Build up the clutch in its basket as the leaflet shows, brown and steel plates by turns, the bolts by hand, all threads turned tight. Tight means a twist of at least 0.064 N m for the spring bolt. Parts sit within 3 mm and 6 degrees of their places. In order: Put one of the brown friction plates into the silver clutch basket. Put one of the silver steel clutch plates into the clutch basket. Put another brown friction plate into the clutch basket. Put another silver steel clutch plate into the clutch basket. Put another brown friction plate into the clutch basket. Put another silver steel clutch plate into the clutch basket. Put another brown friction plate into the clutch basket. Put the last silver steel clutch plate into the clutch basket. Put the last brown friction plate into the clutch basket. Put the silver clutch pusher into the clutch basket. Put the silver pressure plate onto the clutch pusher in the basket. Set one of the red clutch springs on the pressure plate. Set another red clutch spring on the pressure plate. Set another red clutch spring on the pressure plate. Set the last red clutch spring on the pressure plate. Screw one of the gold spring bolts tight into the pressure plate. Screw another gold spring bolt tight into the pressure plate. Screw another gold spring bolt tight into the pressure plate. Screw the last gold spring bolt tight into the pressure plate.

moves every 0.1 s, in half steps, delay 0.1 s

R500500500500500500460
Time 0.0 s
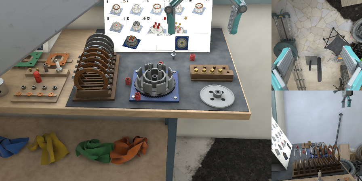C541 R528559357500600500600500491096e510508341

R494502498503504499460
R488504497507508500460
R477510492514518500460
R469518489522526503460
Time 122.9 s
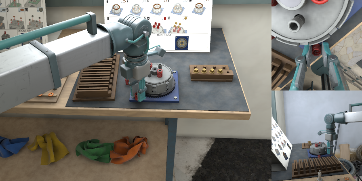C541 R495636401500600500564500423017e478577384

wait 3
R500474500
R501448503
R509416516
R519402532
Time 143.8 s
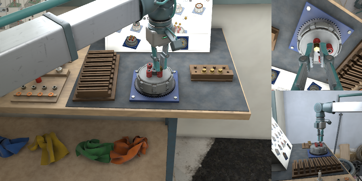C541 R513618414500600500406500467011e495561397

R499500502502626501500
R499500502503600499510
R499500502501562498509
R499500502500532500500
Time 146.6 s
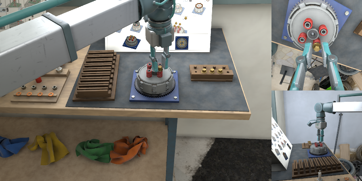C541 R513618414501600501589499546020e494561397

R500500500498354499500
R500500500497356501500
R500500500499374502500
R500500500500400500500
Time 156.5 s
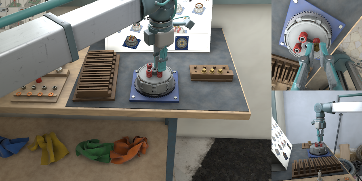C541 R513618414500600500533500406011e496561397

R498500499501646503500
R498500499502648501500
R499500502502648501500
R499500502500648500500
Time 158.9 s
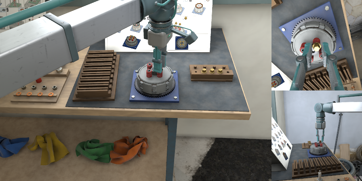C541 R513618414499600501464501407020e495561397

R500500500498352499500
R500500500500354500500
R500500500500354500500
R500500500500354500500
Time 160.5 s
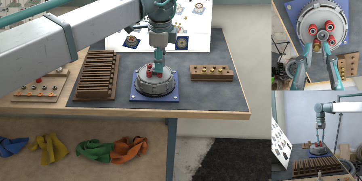C541 R513618414500600501519499598020e495561397

R500500500500468500500
hold
R500500500500498500480
hold
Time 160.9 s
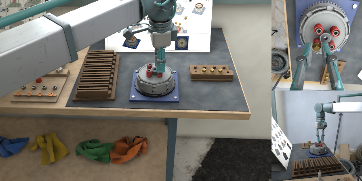C541 R513618414500600501491499600020e495561397

hold
hold
hold
hold
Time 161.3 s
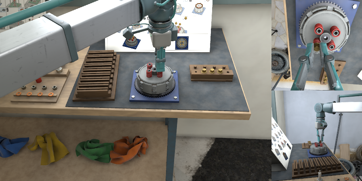C541 R513618414500600501491499600012e495561397

hold
hold
R500500500500546500500
R500500500500592500500
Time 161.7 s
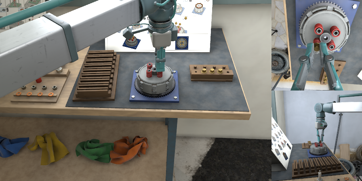C541 R513618414500600501492499600011e495561397

R500500500500632500500
R500500500500644500500
R500500500499646502500
R500500500501646503500
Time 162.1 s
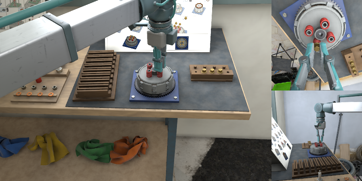C541 R513618414501600500558499582011e495561397

R500500500502646501500
R500500500502648501500
R500500500500648500500
R500500500501648503500
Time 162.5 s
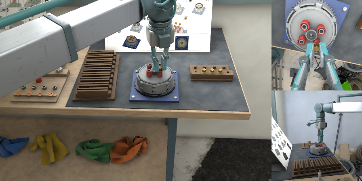C541 R513618414500600501599499512011e495561397

R500500500501646503500
R500500500502646501500
R500500500502646501500
R500500500500648500500
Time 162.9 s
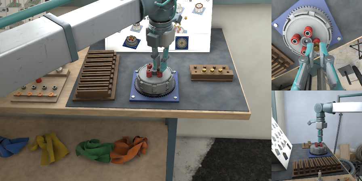C541 R513618414500600501576500435011e495561397

R500500500501648503500
R500500500501648503500
R500500500502646501500
R500500500502646501500
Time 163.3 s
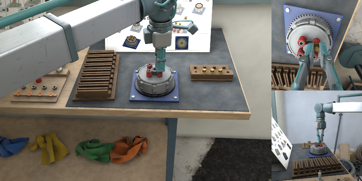C541 R513618414500600501502501400011e495561397

R500500500500646500500
R500500500502648501500
R500500500502648501500
R500500500502648501500
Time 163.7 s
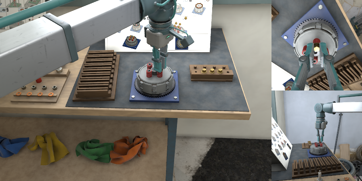C541 R513618414500600501427501431011e495561397

R500500500502646501500
R499500502502644501500
R499500502502626501500
R500500500499600502510
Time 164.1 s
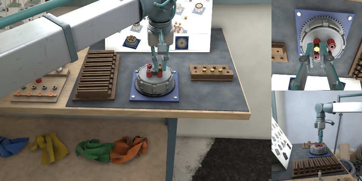C541 R513618414501600501400501507011e495562396

R500500500499562502509
hold
hold
R500500500501494498500
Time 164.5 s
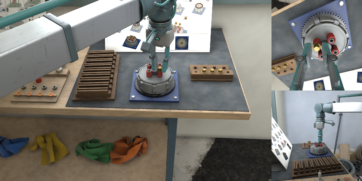C541 R513618414500600500409500542020e495562397

R500500500501454498500
R500500500500408500500
R500500500500374500500
R500500500500358500500
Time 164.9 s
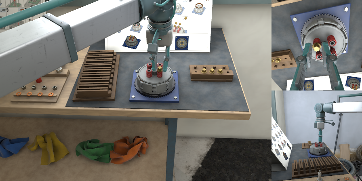C541 R513618414501600501401500513020e495562397

R500500500500354500500
R500500500500354500500
R500500500498354499500
R500500500501354498500
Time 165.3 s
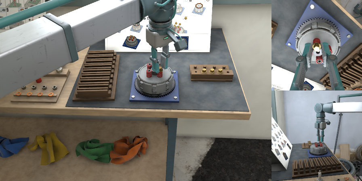C541 R513618414500600501423500437020e495562397

R500500500501352498500
R500500500500352500500
R500500500498352499500
R500500500498354499500
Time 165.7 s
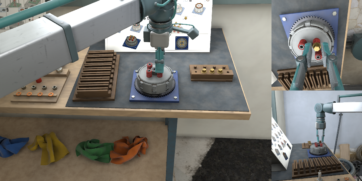C541 R513618414500600501495501400020e495562396

R500500500499354497500
R500500500501354498500
R500500500500352500500
R500500500500352500500
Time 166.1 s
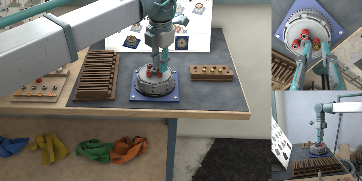C541 R513618414500600501571500429020e495562397

R500500500498352499500
R500500500499354497500
R500500500499354497500
R500500500500354500500
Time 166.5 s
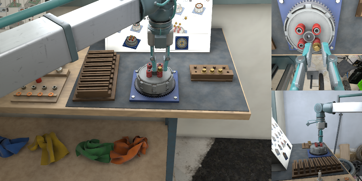C541 R513618414500600500600500505020e495562397

R500500500500352500500
R500500500500352500500
R500500500500352500500
R500500500499356497500
